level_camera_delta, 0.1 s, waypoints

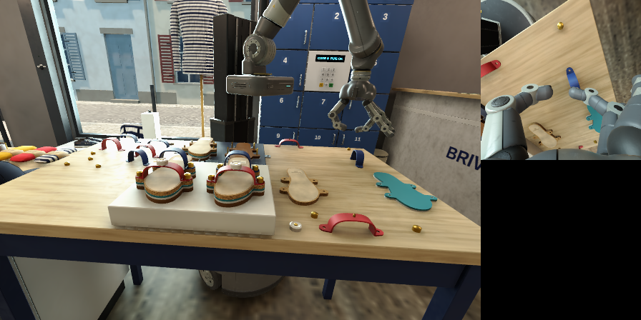R 410 178 798, 1 100 -3, 83 -2 -56, 27, tips 0 -26 158, 30 124 157, 0 24 160, -30 122 159. Base. Camera 284, 1 36 93, 100 -3 0

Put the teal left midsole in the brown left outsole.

R518505429500526499501t500499500i500500500m500500500r500503497 B501500501
